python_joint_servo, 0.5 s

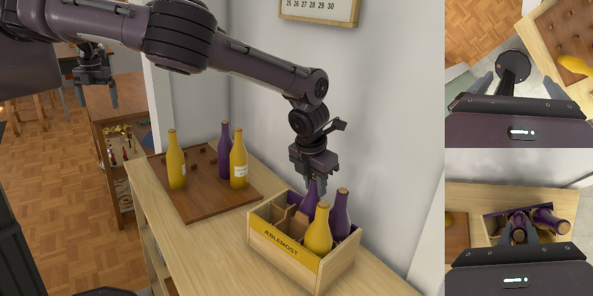R joints 65 78 -90 68 -51 3 95, 468 -609 195, 24 -6 -97, -24 -97 1, 28. L joints 129 19 -138 137 -43 5 -136, 305 107 304, 0 0 -100, 49 -87 0, 110. Torso joints 913. Base. Camera -168 -887 660, 65 60 -47, 67 -74 -3
right.servo_j([1.141, 1.362, -1.578, 1.187, -0.884, 0.045, 1.666])
right.gripper.move(0.028)
left.servo_j([2.256, 0.329, -2.400, 2.386, -0.742, 0.095, -2.376])
left.gripper.move(0.110)
torso.move(0.913)
base.move(0.000, 0.000, 0.000)

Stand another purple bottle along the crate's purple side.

right.servo_j([1.136, 1.350, -1.579, 1.167, -0.881, 0.052, 1.661])
right.gripper.move(0.053)
left.servo_j([2.255, 0.327, -2.399, 2.384, -0.743, 0.097, -2.376])
